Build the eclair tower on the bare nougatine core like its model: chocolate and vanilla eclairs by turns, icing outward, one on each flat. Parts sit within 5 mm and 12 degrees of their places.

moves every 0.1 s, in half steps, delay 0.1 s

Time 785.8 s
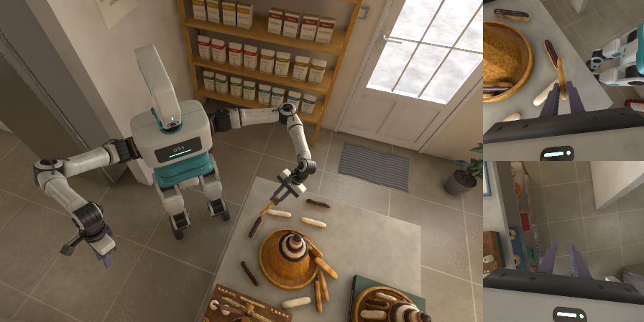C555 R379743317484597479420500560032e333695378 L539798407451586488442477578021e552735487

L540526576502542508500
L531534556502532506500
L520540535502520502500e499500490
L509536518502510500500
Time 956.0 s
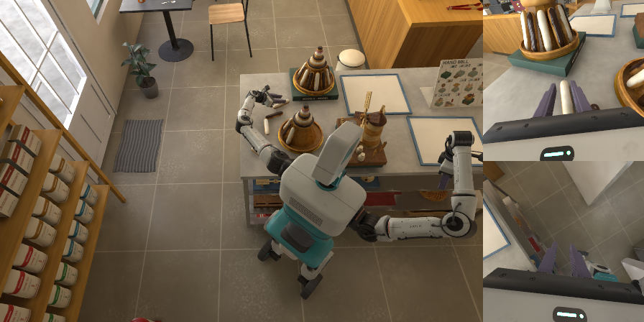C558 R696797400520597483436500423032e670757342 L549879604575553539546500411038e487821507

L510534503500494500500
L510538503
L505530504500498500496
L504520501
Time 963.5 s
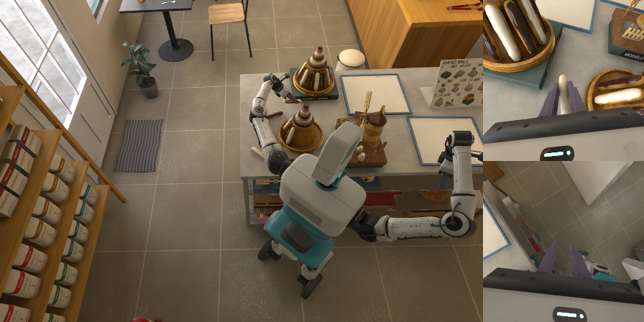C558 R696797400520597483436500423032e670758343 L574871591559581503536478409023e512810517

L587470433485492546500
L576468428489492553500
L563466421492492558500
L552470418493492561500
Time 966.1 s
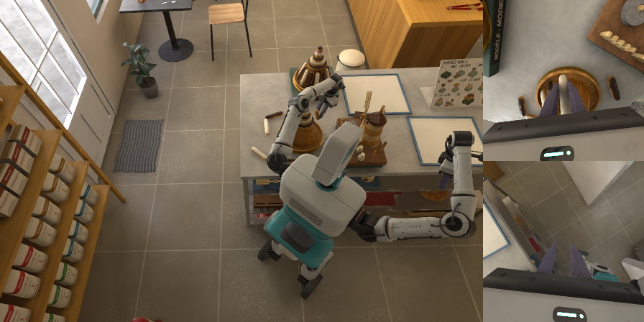C558 R696796400520597483436500423032e670758343 L597865555481598493558506419023e555788509

L487538496e474510510
L483540493501500498500e465510516
L484532491e465510516
L487528489e470514514
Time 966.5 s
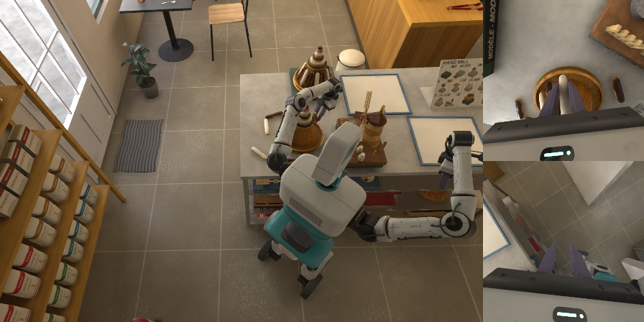C558 R696796401520597483436500423032e670758343 L594872554482598494558506419023e549790512

L488528492e477518512
L489522494e482514509
L493514496e487510506
L497506497e492510506
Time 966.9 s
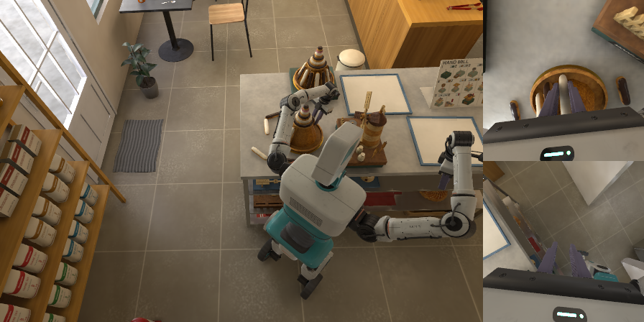C558 R696796400520597483436500423032e670758343 L592878553482598494558506419023e545793514

L499502497500500500510e492508504
L498502499500500500508
hold
hold
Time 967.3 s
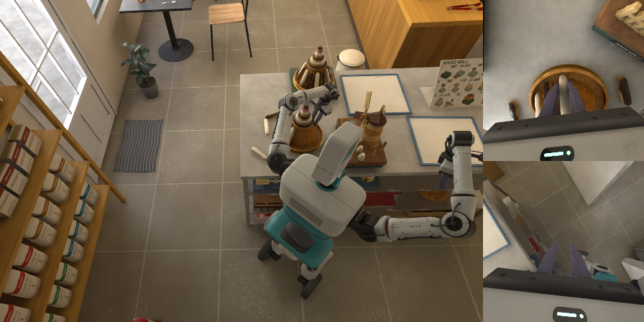C558 R696797400520597483436500423032e670758343 L592878552482598494558506419030e544794515

hold
hold
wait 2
L511484506e509504499
L520466511500502500500e521508498
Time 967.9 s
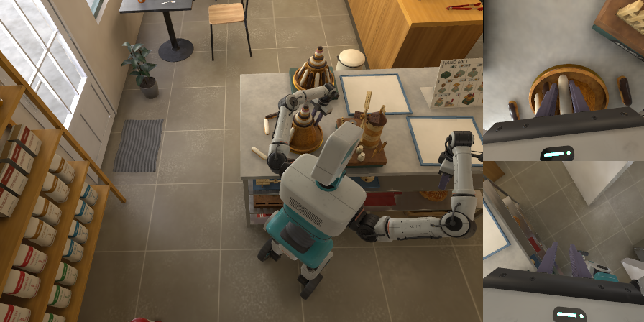C558 R696796400520597483436500423032e670758343 L592877553482598494558505419031e545794515

L530452512500508500500e530502493
L535444509501516496500
L535454490504538487500
L531472468505558478506
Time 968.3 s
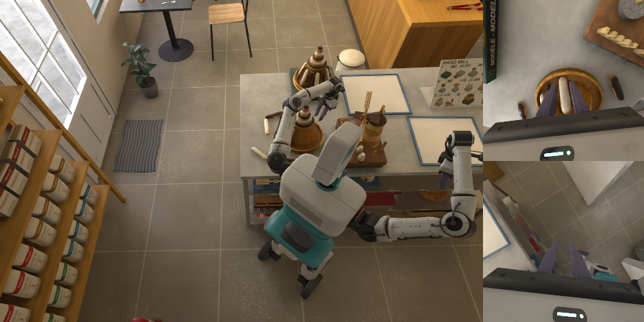C558 R696797400520597483436500423032e670758343 L599867554485599497545504411031e547792513

L523486453502566475500
L520492450499566477500
L518494445495568477500
L515496442492568479500
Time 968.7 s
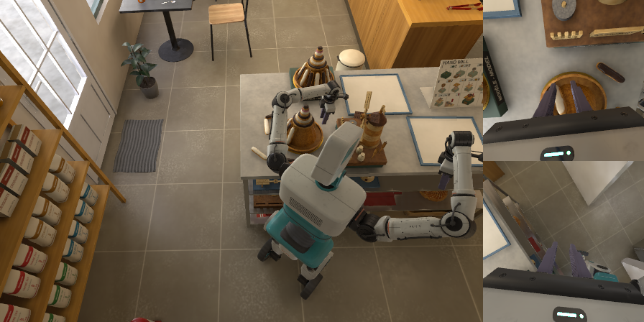C558 R696797400520597483436500423032e670758343 L604864543503600500496500400037e532789515

L509498438490566480500e457508503
L506500435487566483500
L500500433483568486500
L496500434483568488500
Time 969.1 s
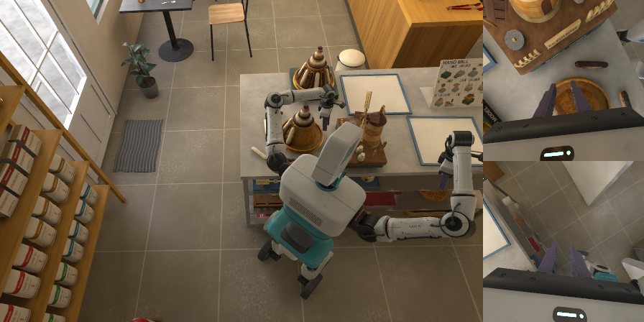C558 R696796400520597483436500423032e670758343 L605864529513598487447496415037e525792516

L490500432483568493500
L485500430483568495500
L478500430484568499500e514506502
L472502430485568501500
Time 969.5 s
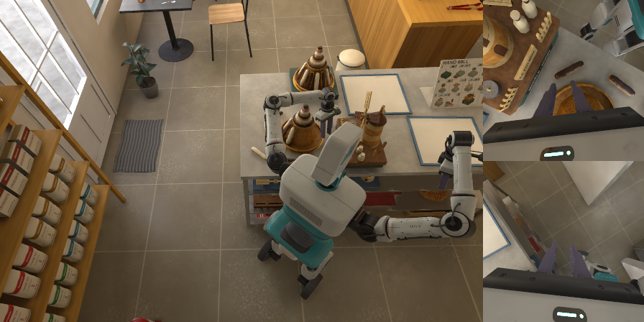C558 R696796400520597483436500423032e670758343 L602864514506595470412490453037e525795517

L467500433485568501500
L461502437484568503500
L453504443486568506500
L449504448486568506500e516506501
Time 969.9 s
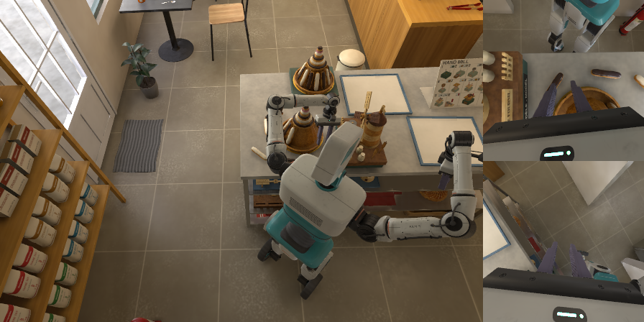C558 R696797400520597483436500423032e670758343 L593864500485591462401486504037e529797517

L445506455486568506500e515504500
L443508463484566505500e515506500
L442510471481566507500e516510501
L440510477480564508500e516510501
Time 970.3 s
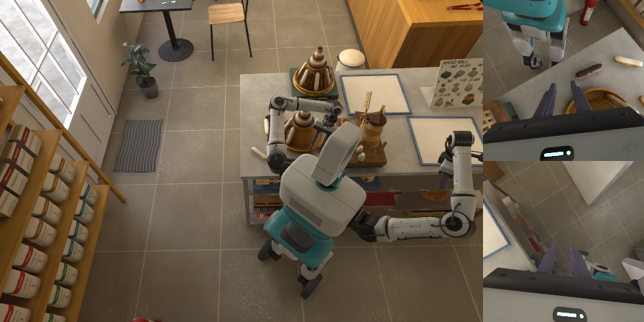C558 R696797400520597483436500423032e670758343 L581866491463586464416486553037e532798517

L440510485479564512500e524492497
L438510491479564514500e530476493
L439510495479562519500e533488494
L437514499481562521500e530504497
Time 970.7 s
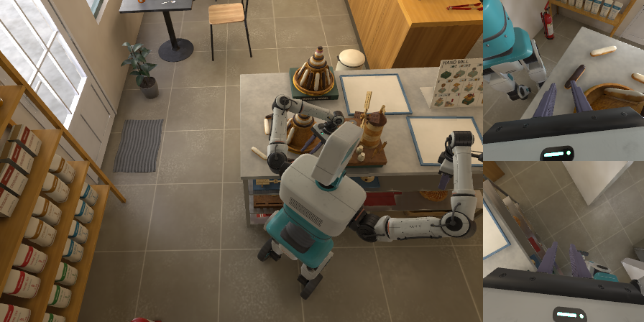C558 R696797400520597483436500423032e670758343 L567868489439575476452490587037e537796517

L437518505482562524500e542498493
L438520510484562524500e545500491
L444522509486556525500e537514495
L450528511491548522500
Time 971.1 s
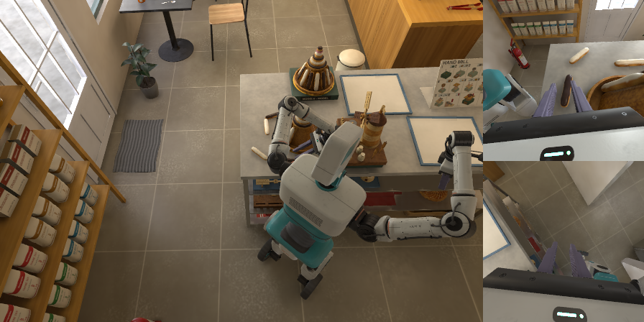C558 R696796400520597483436500423032e670758343 L554873491420560500497497600037e546798515

L461534511495536517500
L473534506497522510500
L486520504499510504500
L497506501
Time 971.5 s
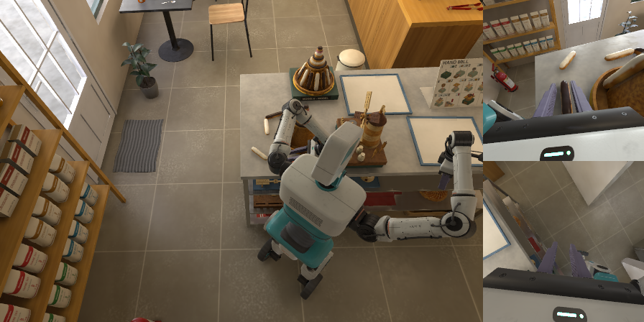C558 R696797400520597483436500423032e670758343 L548879492416553514516501599037e549803515

hold
hold
L500500500
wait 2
L493518502
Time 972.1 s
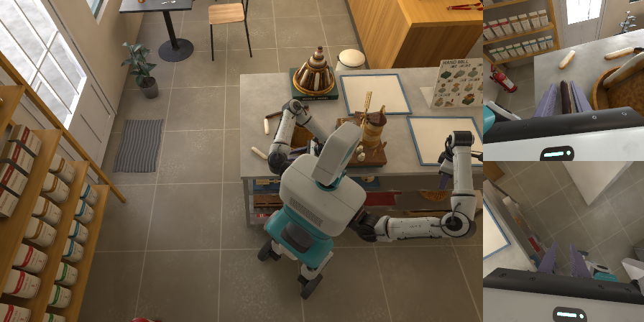C558 R696796400520597483436500423032e670758343 L548879492417553514516500599037e549803515

L489536503502498501500
L489538503
L493530502500498500496
L496520501
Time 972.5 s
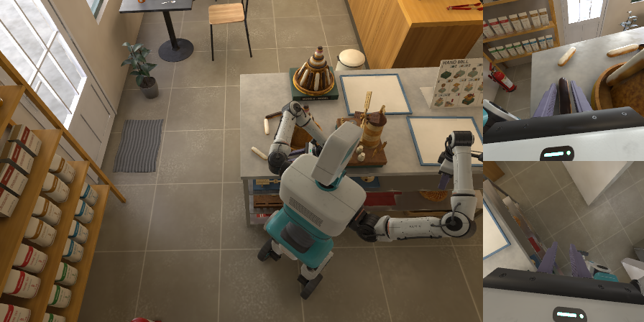C558 R696796400520597483436500423032e670758343 L546886493416553513515500599037e549808516

L498512499
L500506500500502500496
L500504500
L500502500500500500496
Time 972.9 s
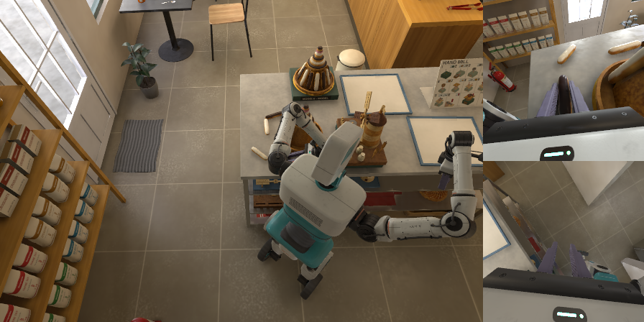C558 R696797400520597483436500423032e670758343 L546888493416553513516500599029e550809515

hold
hold
L500500500500500500496
hold
L500500500500500500496
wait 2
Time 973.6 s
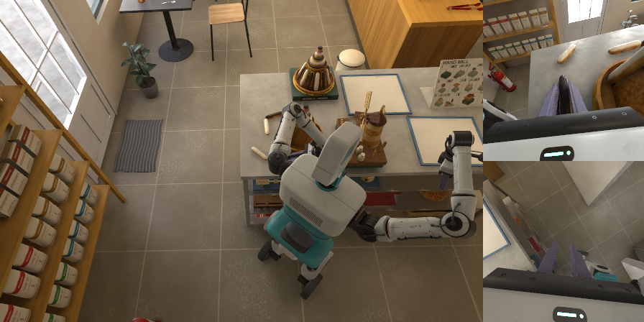C558 R696796400520597483436500423032e670758343 L546888493416553513515500599025e550809515

L500482500500500500496e493482502
L503462499499498497500e489468501
L512446495500490494500
L525440493503478490500
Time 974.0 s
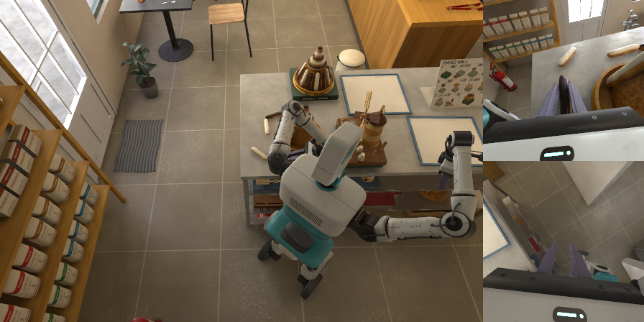C558 R696796400520597483436500423032e670758343 L547881492417555510512500599024e547803516

L551450491505458485500
L573468490507442477500
L583482489512436475500e485482500
L588490493516436478500e492480498
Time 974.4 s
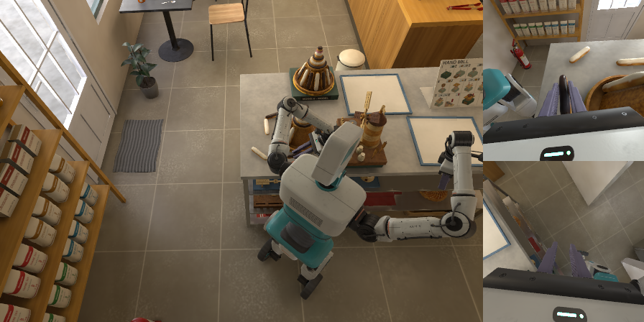C558 R696796401520597483436500423032e670758343 L561873490428567484473495596024e542798516

L594492494519438481500
L597492498520438483500
L601492507521436488500
L600490515519434493500
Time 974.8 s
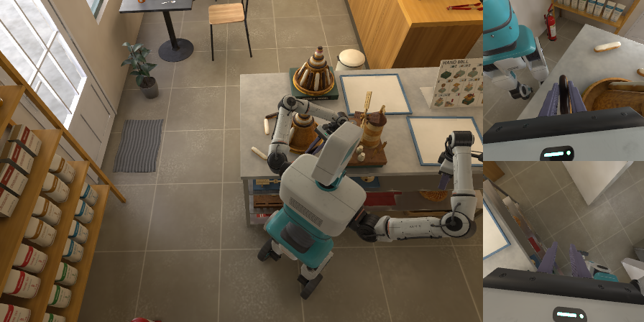C558 R696796400520597483436500423032e670758343 L582871490449579465431488571024e544795515

L590488529514434494500e516492495
L571488540513434494500e494488498
L552488548515434492500
L536488551520434492500
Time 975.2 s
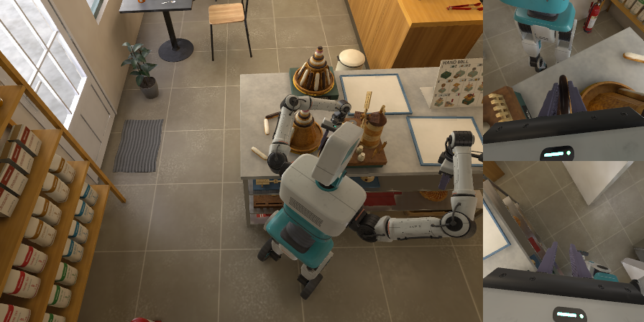C558 R696797400520597483436500423032e670758343 L598868498474585454405486528024e544794515

L527488553521434492500
L521490553523436493500
L515492553524436497500e451472497
L513492552525436500500e461466492
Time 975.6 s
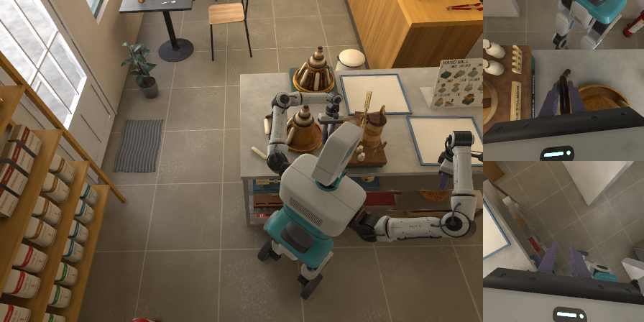C558 R696796400520597483436500423032e670758343 L603866510499593463403490477024e533789515

L510492554526436504500e469474492
L506492554525436506500e477484495
L502494553524436510500e487488496
L498494552524436512500e501494498
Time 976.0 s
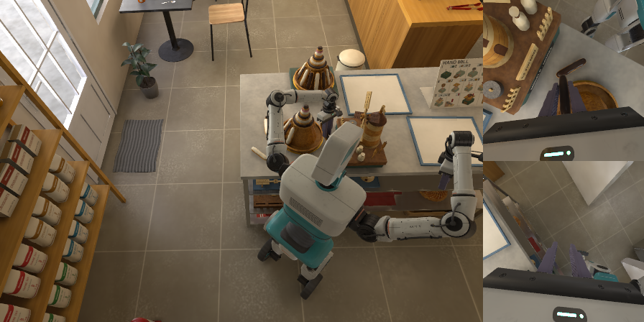C558 R696796400520597483436500423032e670758343 L605865521508598483426495433024e528785514

L496494551522436516500e516488495
L494496551519436519500e528492497
L492500550519436521500e540498498
L489504547516436522500e547500496
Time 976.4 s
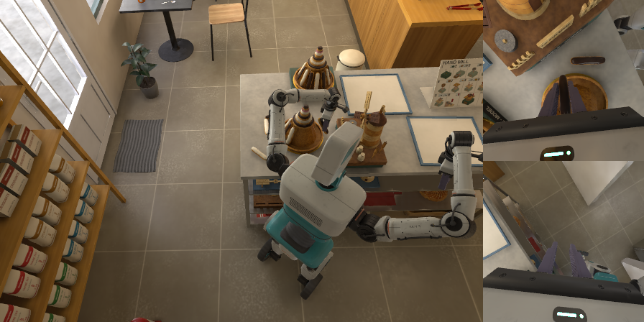C558 R696796400520597483436500423032e670758343 L604864532499600501466500406024e533783513

L485508541512440523500e549510499
L485514533508448520500e546516500
L486524525506462514500e534518500
L485528514503476509500
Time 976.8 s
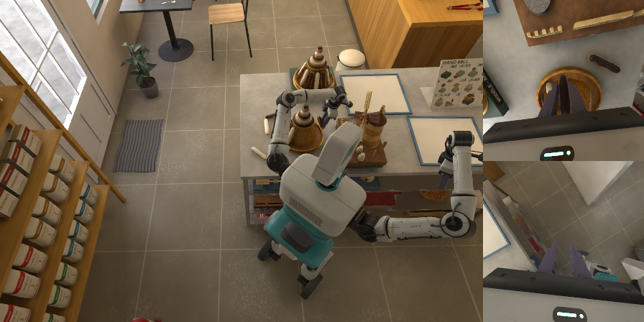C558 R696797400520597483436500423032e670758343 L601867540483599504504504400024e542786513

L489518507503488505500
L497506501
hold
hold
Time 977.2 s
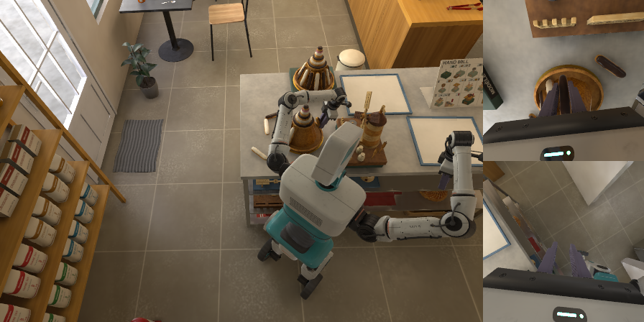C558 R696796400520597483436500423032e670758343 L599869541481598504509506401024e543787513

hold
L496516499
L492532498
L488536498
L487530500
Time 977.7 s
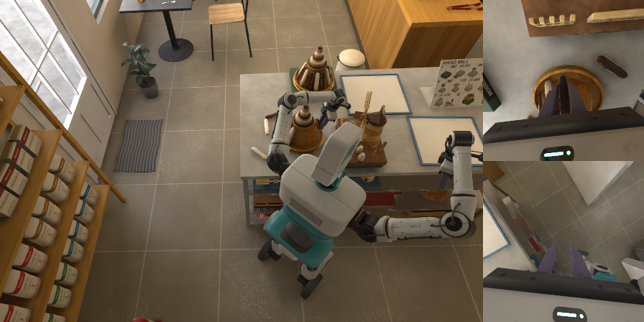C558 R696797400520597483436500423032e670758343 L598874540481598504509506401024e542789514

L490522499e489520509
L494514500e491518508
L496506501e494510504
L498504499500498500510e497504501
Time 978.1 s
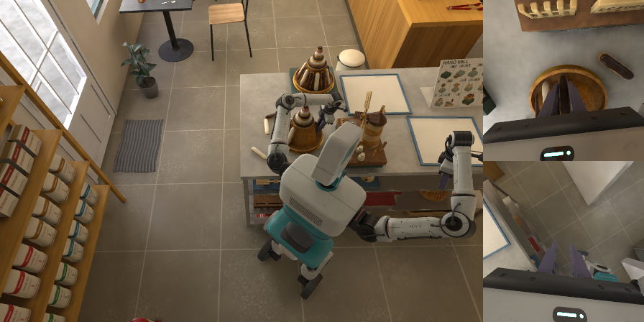C558 R696796400520597483436500423032e670758343 L596878540481598504509506401024e540793515

L498502499500498500507e500500500
Le500500500
hold
hold
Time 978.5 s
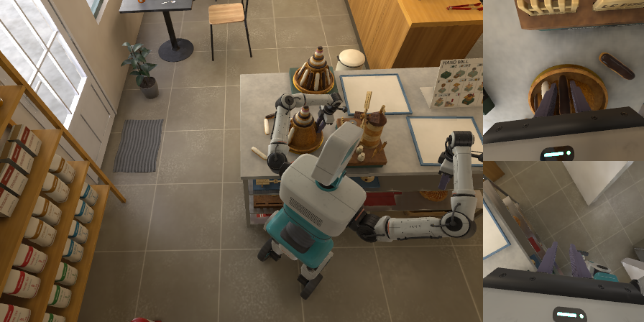C558 R696797400520597483436500423032e670758343 L596879540481598504510506401031e540793515

hold
hold
hold
L508484501
L517466499
